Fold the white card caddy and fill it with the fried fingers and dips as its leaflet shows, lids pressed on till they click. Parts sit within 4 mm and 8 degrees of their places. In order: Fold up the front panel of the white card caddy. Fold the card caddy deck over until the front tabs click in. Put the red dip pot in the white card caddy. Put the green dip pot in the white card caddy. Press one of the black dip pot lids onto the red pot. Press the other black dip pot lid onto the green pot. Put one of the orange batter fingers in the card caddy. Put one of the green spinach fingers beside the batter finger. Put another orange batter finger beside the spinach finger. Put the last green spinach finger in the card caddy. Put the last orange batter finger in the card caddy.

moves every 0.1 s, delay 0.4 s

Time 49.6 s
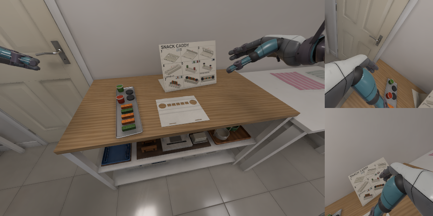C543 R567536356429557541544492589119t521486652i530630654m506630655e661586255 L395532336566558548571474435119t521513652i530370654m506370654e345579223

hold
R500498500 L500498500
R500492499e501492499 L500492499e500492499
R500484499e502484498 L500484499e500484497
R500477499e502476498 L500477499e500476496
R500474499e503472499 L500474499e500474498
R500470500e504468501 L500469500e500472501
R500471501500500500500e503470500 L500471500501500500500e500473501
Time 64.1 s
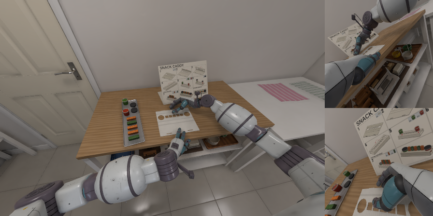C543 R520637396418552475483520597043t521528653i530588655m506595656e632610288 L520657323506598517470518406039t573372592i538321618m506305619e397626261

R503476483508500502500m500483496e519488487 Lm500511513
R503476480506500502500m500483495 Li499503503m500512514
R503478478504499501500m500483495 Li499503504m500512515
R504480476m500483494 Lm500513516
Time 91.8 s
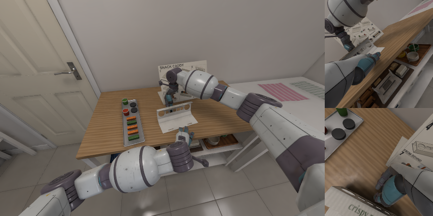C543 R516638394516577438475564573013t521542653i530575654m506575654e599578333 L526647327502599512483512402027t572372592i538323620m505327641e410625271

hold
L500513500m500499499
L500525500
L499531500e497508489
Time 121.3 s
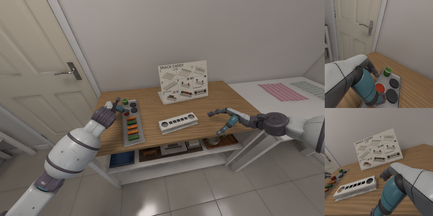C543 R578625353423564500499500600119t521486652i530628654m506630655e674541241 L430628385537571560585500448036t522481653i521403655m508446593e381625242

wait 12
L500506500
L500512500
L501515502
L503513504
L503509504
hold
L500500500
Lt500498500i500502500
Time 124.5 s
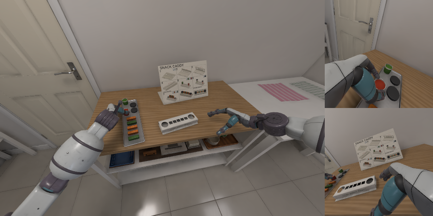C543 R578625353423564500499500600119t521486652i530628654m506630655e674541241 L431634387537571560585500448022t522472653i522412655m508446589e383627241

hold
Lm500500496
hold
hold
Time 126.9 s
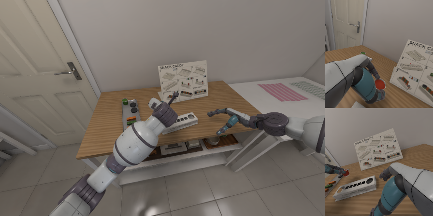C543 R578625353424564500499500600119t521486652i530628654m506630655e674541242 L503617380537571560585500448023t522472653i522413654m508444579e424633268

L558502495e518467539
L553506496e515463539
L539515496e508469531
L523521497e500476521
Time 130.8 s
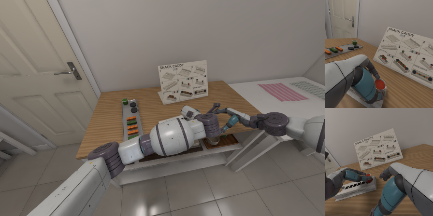C543 R578625353423564500499500600119t521486652i530628654m506630655e674541241 L548628375537570560585501447023t522472653i522413654m508444579e444612294

hold
hold
hold
hold
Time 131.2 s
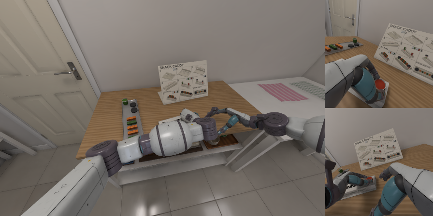C543 R578625353423564500499500600119t521486652i530628654m506630655e674541241 L547633375537570561585501447023t522472653i522413654m508444579e443611295

hold
hold
hold
hold
hold
hold
hold
hold
hold
hold
hold
hold
hold
hold
hold
hold
hold
hold
Lt499491499
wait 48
Lt498491498
hold
hold
hold
hold
hold
hold
hold
hold
hold
hold
hold
hold
hold
hold
hold
hold
hold
hold
hold
hold
hold
hold
hold
hold
Lt499493499i501507499
Lt499497500i500503500
Lt500501500i500499500
hold
Lt500501500i500499500
L500501501t500501500
Lt500503500i500498500
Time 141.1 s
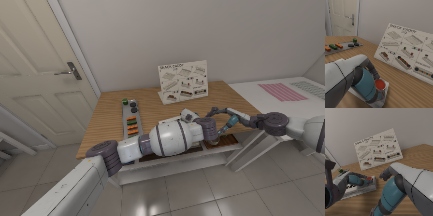C543 R578625353423564500499500600119t521486652i530628654m506630655e674541241 L548633375537571560585500447025t522472653i522411655m508444579e443611295

Lt499504500i499497500
Lt499504500i500498500
Lt499504500
Lt498503500i500501500
L501498500t498508500i500497500m500501504
L500494500t498508500i500496500m500502508
L499483500m500502509
L496474501t501500500m500501509e495483511
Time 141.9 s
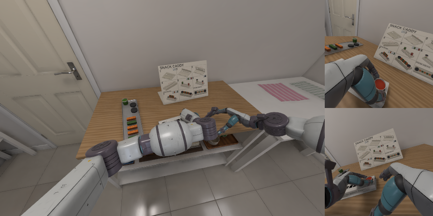C543 R578625353423564500499500600119t521486652i530628654m506630655e674541241 L547634375537571560585500447030t522476653i522408655m508444579e443611295

L480474504t501498500m500500506e480480512
L461481509i500499500m500499504e464485505
L447491511t500499500m500499502e453493495
L442496513e450494491
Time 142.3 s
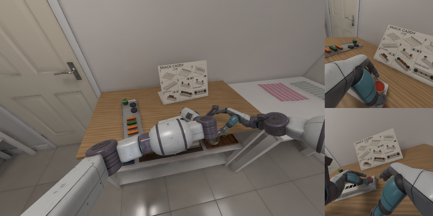C543 R578625353423564500499500600119t521486652i530628654m506630655e674541241 L547629375537570560585500447038t521483653i522404655m508446587e442610296

L441500512m500500501e449495487
L442501512e450495485
L442501512e452494484
L441502512e453493483
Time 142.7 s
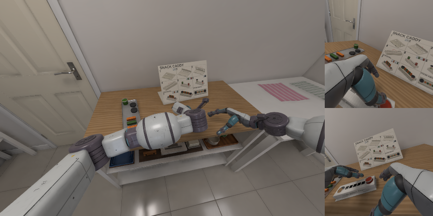C543 R578625353423564500499500600119t521486652i530628654m506630655e674541241 L532622379537571560585501447036t522481653i522404655m508446592e430604298

L441501512e454492481
L442500512e456490480
L442500513e459490479
L442500512e460489478
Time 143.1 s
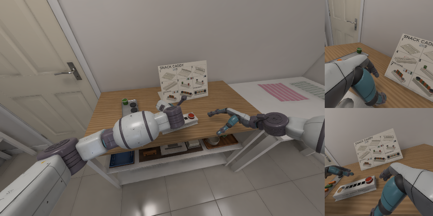C543 R578625353423564500500500600119t521486652i530628654m506630655e674541241 L508623384537571560585501447036t522481653i522403655m508446593e409602292

L441500512e462488477
L441500512e464488476
L441500512e467488476
L442501512499500500500e469488477
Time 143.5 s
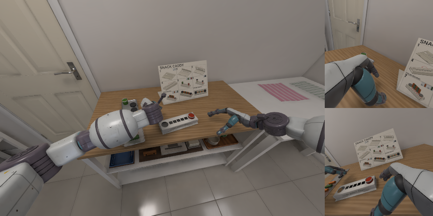C543 R578625353423564500499500600119t521486652i530628654m506630655e674541241 L484623389537571560585501447036t522481653i522403655m508446593e391598284

L442501512e471487477
L442500512e473487478
L443501513e477487480
L446503516e482489484
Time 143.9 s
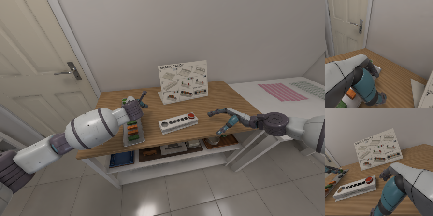C543 R578625353423564500499500600119t521486652i530628654m506630655e674541241 L460623394537571560585501447036t522481653i522403655m508446593e376593274

L453504522e489491491
L461507526e496494499
L471508529e503497506
L481508529501499500500e508500511
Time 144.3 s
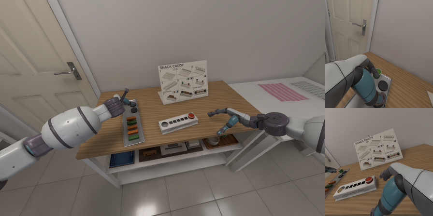C543 R578625353423564500499500600119t521486652i530628654m506630655e674541241 L437624399537571560585500447036t522481653i522403655m508446593e365588266

L491506519
hold
hold
hold
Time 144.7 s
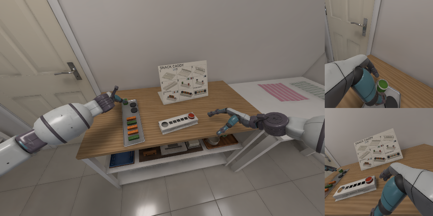C543 R578625353424564500499500600119t521486652i530628654m506630655e674541241 L422626410538571559584500446036t522481653i522403655m508446593e363585265

hold
hold
L501501501
L501501501
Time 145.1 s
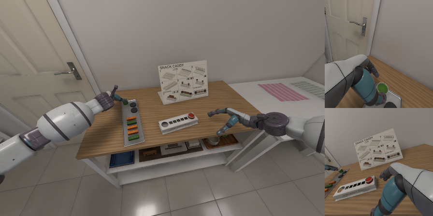C543 R578625353423564500499500600119t521486652i530628654m506630655e674541241 L420627413537571560585500447036t522481653i522403655m508446593e365585267

hold
hold
hold
hold
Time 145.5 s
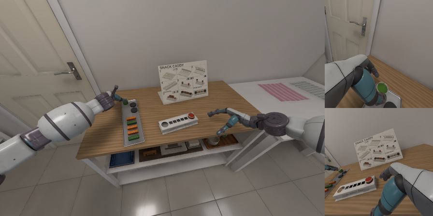C543 R578625353423564500499500600119t521486652i530628654m506630655e674541241 L421628414537571560585500447036t522481653i522403655m508446593e365585267

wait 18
L503505504
L506511508
L507515510
L506514508
L503509505
hold
hold
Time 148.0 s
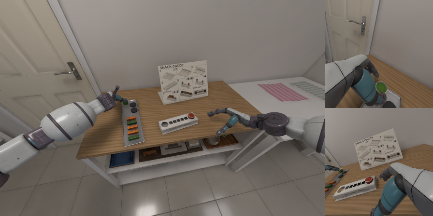C543 R578625353424564500499500600119t521486652i530628654m506630655e674541242 L422630415537571560585500447036t522481653i522403655m508446593e367587269

Lt500498500i500502500
Lt500495500i500505500
Lt500491500i500508500
Lt500489500i501510500
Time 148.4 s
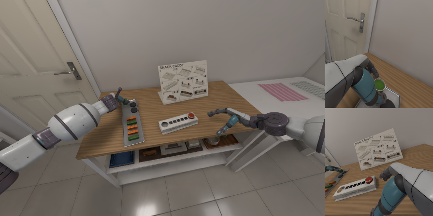C543 R578625353423564500499500600119t521486652i530628654m506630655e674541241 L423634418537571560585500447036t522481653i522403655m508446593e369589270

Lt500499500i500502500
Lt500497499i500505499m500500498
Lt501494498i501508498m500501496
Lt500492498i501509498
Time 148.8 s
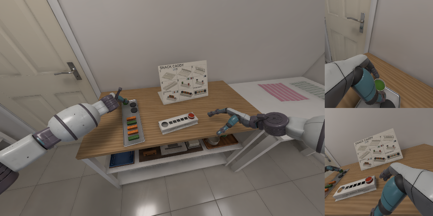C543 R578625353423564500499500600119t521486652i530628654m506630655e674541241 L423634417537571560585500447028t522475653i522409655m508446593e369589270

Lt500492499i501508499m500500496
Lm500500496
Lm500500496
Lt501491499i501508499m500500496
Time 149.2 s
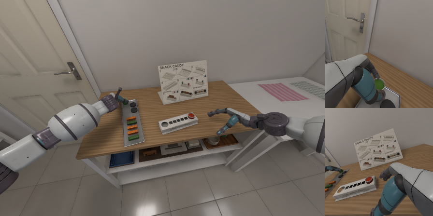C543 R578625353423564500499500600119t521486652i530628654m506630655e674541241 L423634418537571560585500447023t522473653i522413654m508446590e369589270

Lm500500496
hold
Li501509498m500500496
hold
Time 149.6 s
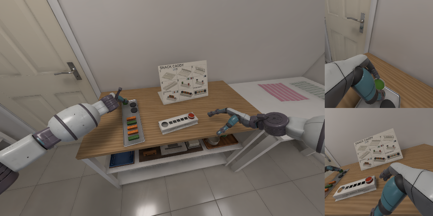C543 R578625353423564500499500600119t521486652i530628654m506630655e674541241 L423634418537571560585500447022t521472653i522413655m509446585e369589270

L499499499
Lm500498499
hold
hold
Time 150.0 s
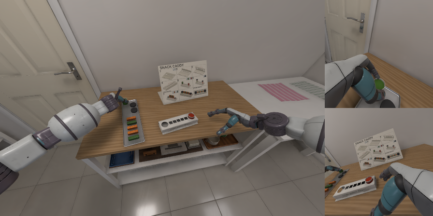C543 R578625353423564500499500600119t521486652i530628654m506630655e674541241 L423634418537571560585500447022t521472653i522413655m509446581e369589270

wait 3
L500498500
L500488500e497491502
L501475500e494485503
L505463497e493483503
L513462490e494486502
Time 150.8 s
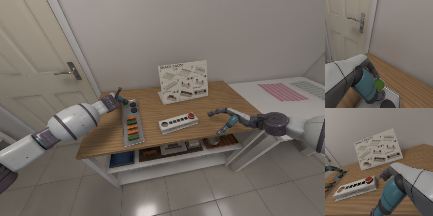C543 R578625353423564500499500600119t521486652i530628654m506630655e674541241 L423633417537571560585500447023t521472653i522413654m509444579e369589270

L525471481e497493500
L538487472e501502500
L546498468e504509500
L548501467e507510502
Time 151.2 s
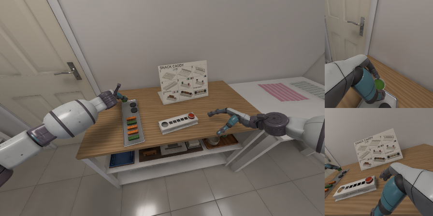C543 R578625353423564500499500600119t521486652i530628654m506630655e674541241 L424625417537570560585500447023t521472653i522413654m509444579e367584270

L547501467e509511503
L547501466e511511505
L547501466e512512507
L548502466e515512509
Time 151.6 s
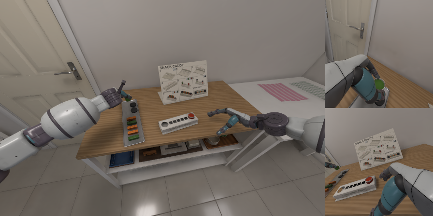C543 R578625353423564500499500600119t521486652i530628654m506630655e674541241 L437617407537570561585501447023t521472653i522413654m509444579e367584270

L548502466e517513510
L547501467e519513511
L547501466e522514512
L547501466e525514513
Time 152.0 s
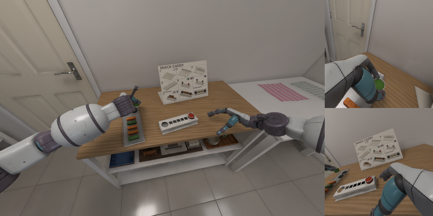C543 R578625353423564500499500600119t521486652i530628654m506630655e674541241 L455617393537570561585501448023t521472653i522413654m509444579e371588272

L547501466e527515514
L547502467e530515515
L547503467e532516514
L544505469e532515512
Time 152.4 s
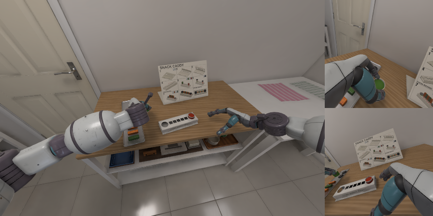C543 R578625353423564500499500600119t521486652i530628654m506630655e674541241 L474617379537570561585501447023t521472653i522413654m509444579e378594276

L533515476e524516506
L520520486e515514500
L508516494e506509498
hold
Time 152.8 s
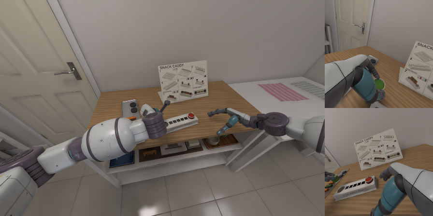C543 R578625353423564500499500600119t521486652i530628654m506630655e674541241 L492617366537570561585501448023t521472653i522413654m509444579e390600282

L500501500
hold
hold
hold
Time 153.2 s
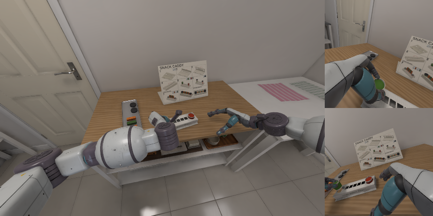C543 R578625353423564500499500600119t521486652i530628654m506630655e674541241 L502623359537570561585501448023t522472653i522414654m509444579e397605283

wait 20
L500502501
L500504502
L500508502
L500511501
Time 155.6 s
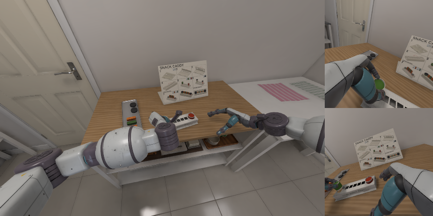C543 R578625353423564500499500600119t521486652i530628654m506630655e674541241 L502623359537571560585501447023t522472653i522413654m509444579e397605283

L500515500e499504496
L500517500e499504496
L500518500e499506495
L500518499e499507494
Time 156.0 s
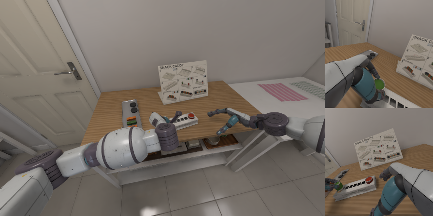C543 R578625353423564500499500600119t521486652i530628654m506630655e674541241 L502626360537571560585501447023t522472653i522413654m509444579e397606282

L500512499
hold
hold
L500503501499500500500
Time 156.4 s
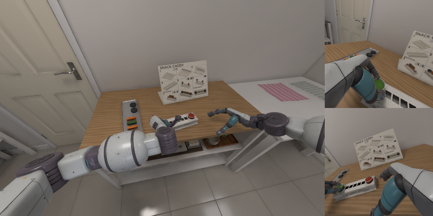C543 R578625353423564500499500600119t521486652i530628654m506630655e674541241 L502633360537571561585501447023t522472653i522414654m509444579e397608280

hold
hold
hold
hold
hold
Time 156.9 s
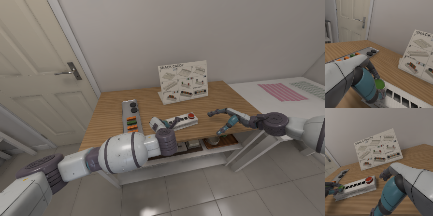C543 R578625353423564500499500600119t521486652i530628654m506630655e674541242 L502634360537570561585500447023t524472653i522414654m509444579e397609280

hold
hold
Lt497491499i501508499
hold
hold
hold
hold
hold
hold
hold
hold
hold
hold
Lt496492498
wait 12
Lt495491498
Lt495492498
Lt498497499i501503499
Lt500501500i500500499
Li500499500
Lt500501500
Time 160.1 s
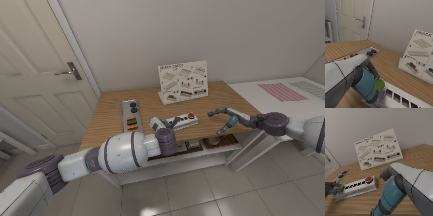C543 R578625353423564500499500600119t521486652i530628654m506630655e674541242 L502634360537570560585500448023t523472653i522414655m509444579e397609280

Lt499501500i499499500
Lt499502500i499497500
Lt499505500i499495500
Li499494500
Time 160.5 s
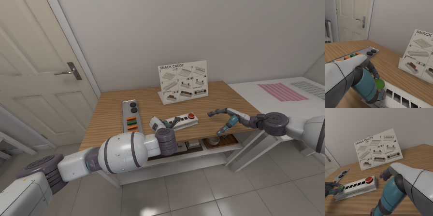C543 R578625353423564500499500600119t521486652i530628654m506630655e674541242 L502634360537570560585500447024t524473653i523413654m509444579e397609280

Lt498505500i498493501
hold
L500500500t497507500i498490501m500501505
L500498500t497507500i498488500m500500507
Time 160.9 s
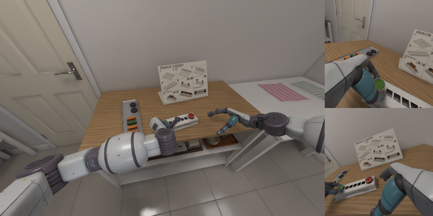C543 R578625353423564500499500600119t521486652i530628654m506630655e674541242 L502634360537570560585500447026t524475653i523412654m509444579e397609280

L500490501t497506500i498489500m500500507
L500480501t498502500i499493500m500500507e499492507
L500474501t500497500i500502500m500501506e499489509
L500473500i501506500m500501505e500489509
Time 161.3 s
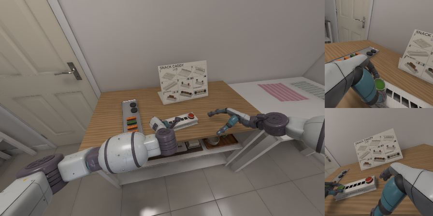C543 R578625353423564500499500600119t521486652i530628654m506630655e674541242 L502634360537570560585500447032t523479653i522408655m509444580e397609280

L501481500
L500491500m500500502
L500499500t500499500
hold
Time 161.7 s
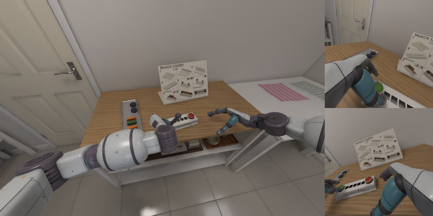C543 R578625353423564500499500600119t521486652i530628654m506630655e674541241 L502627360537571560585500447042t520484653i520398655m509445590e397606282

hold
hold
hold
hold
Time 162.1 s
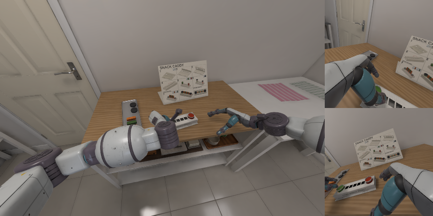C543 R578625353423564500499500600119t521486652i530628654m506630655e674541241 L502622360537571560585500447036t521481653i521403655m509446593e397605283

hold
Lt500505501i501493501m500499507
Lt500516502i504483502m499493530
Lt500526500i507477501m498464554
Lt500527498i507478499m501434552
Lt500519497i503487498m506435532
Li505491498m500459509
Lm500481500
hold
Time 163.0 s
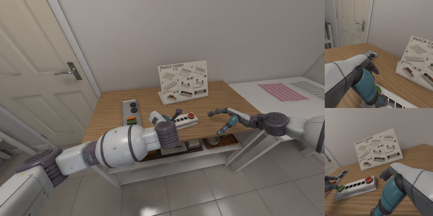C543 R578625353423564500499500600119t521486652i530628654m506630655e674541241 L502622360537571560585500447062t521495655i529384656m507441623e397605283

hold
hold
hold
L491500507498501502500t500499501i500504501m500501500
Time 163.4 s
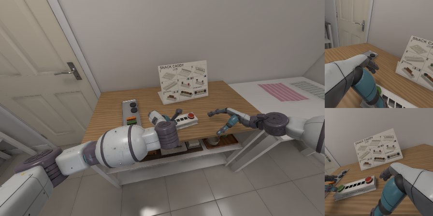C543 R578625353423564500499500600119t521486652i530628654m506630655e674541241 L502622360537571560585500447119t521514652i533371654m510375655e397605283

L482499515495502504500t500495502i500508501m500505500
L470499524491502507500t500492502i500510501m500508500e482478504
L463499529488503509500t500489501i500510500m500510500e480472506
L457498534487503510500t500489501i500510500m500511500e480469506
